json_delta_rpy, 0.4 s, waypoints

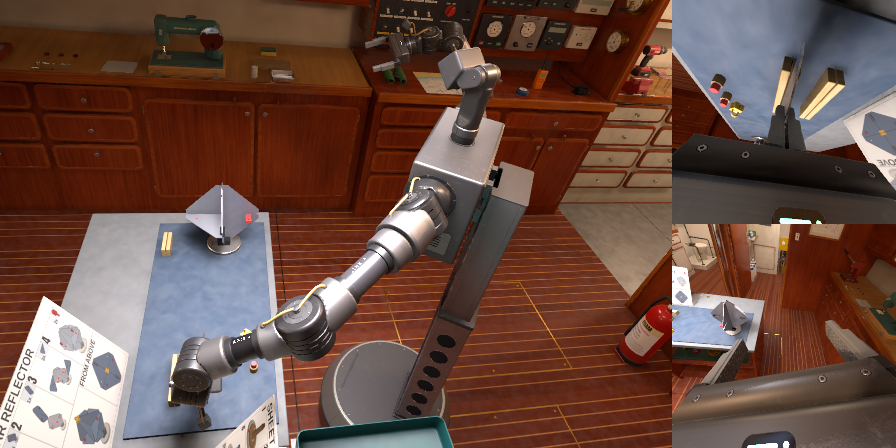R 462 -450 1417, 81 48 -35, 58 -74 34, 110. L 436 640 925, 31 -48 -82, 84 55 0, 1. Base. Camera -5 1141 2018, 23 -73 -64, -91 -40 13

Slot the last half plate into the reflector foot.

{"right": {"position": {"x": 0.0, "y": -0.4, "z": -0.2}}, "left": {"position": {"x": -0.4, "y": -0.2, "z": 23.3}, "rotation": {"roll": -0.2, "pitch": 0.0, "yaw": 0.0}, "grip": 0.00}}
